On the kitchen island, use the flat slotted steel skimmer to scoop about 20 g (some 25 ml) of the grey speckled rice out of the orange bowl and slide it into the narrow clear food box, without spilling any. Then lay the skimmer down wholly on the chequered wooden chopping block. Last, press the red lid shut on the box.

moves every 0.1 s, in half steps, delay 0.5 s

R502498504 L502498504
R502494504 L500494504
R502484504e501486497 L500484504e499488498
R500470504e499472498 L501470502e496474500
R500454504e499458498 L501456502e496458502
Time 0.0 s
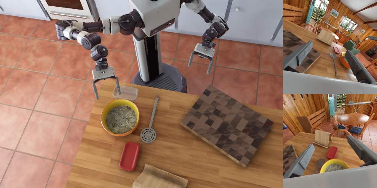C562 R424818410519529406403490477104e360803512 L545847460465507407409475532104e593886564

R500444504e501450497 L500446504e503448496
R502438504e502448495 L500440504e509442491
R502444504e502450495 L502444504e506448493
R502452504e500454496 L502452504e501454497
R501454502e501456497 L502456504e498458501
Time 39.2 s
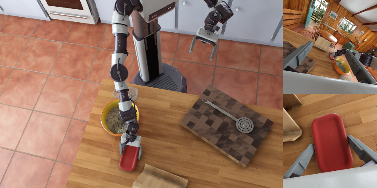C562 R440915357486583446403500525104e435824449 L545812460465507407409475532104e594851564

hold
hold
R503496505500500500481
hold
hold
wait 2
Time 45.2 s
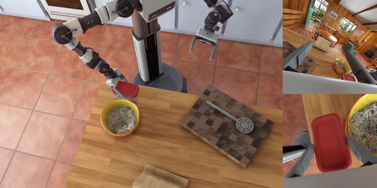C562 R433895460543588480476490404096e366781488 L545812460465507407409475532104e593851564

R492498506
R492498506
R494504505499500494500
R497508504497500488500
R499512503496500486500
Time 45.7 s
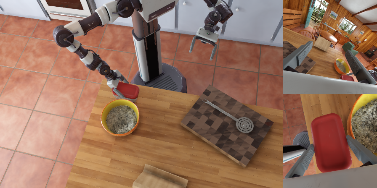C562 R433899461543588480476490403096e367784486 L545812460465507407409475532104e593851564

R499510503496500486500
R498506501
R500500496
R499498494
R499498494
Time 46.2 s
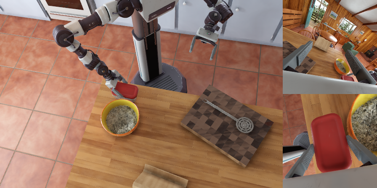C562 R431900461547586479476490404096e367784486 L545812460465507407409475532104e593851564

R498500496504500498500
R500504500509500496500
R500506500514500496500
R500506500514500498500
R501506502
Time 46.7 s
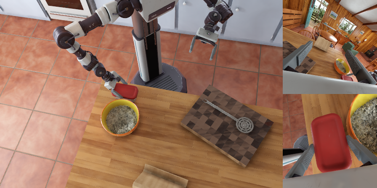C562 R431902460552583478475490404096e367786486 L545812460465507407409475532104e593851564

R502506504
R501508506
R500508504
R500510504
R501514506
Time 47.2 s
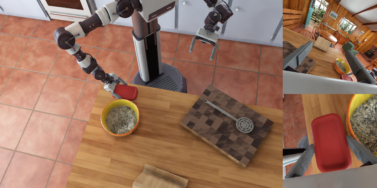C562 R430903459554583485475499403096e368787485 L545812460465507407409475532104e593851564

R501514506
hold
hold
R501508506
R501504506
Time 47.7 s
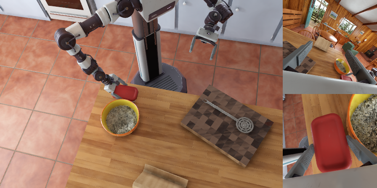C562 R430905459554583485475499403096e368788484 L545812461465507407409475532104e593851564

R501494506
R501486506502500499500
R502480504
R502482504
R502488504
R501494502
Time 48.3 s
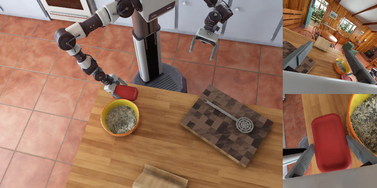C562 R430905459554583485475499403096e368788484 L545812460465507407409475532104e593851564

hold
hold
hold
R502500504
R501504506
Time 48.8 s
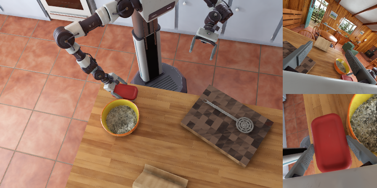C562 R430902460554583486475500403096e367786485 L545812461465507407409475532104e593851564

R501508506
R501510506
R502510504
R500508504500500500510
R502504504
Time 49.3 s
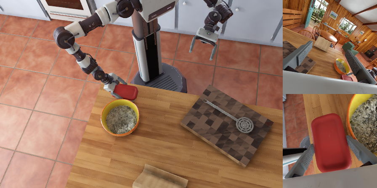C562 R430902460554583486475500403096e367786485 L545812460465507407409475532104e593851564

hold
hold
hold
hold
R500496504
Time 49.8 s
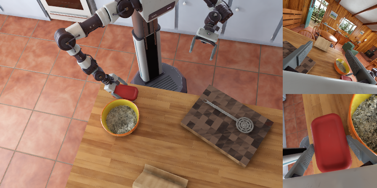C562 R430905460554583486475500403101e368788484 L545812460465507407409475532104e593851564

R495490504
R489478505
R480458509
R472436511
R472412511e479428554
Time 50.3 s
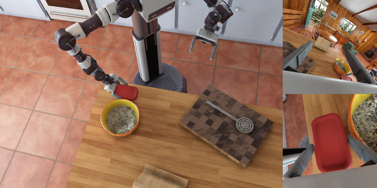C562 R431905460554583486475500403104e368788484 L545812460465507407409475532104e593851564

R477398508e480420565
R484400508
R490416507500500500500
R495438504
R496462502
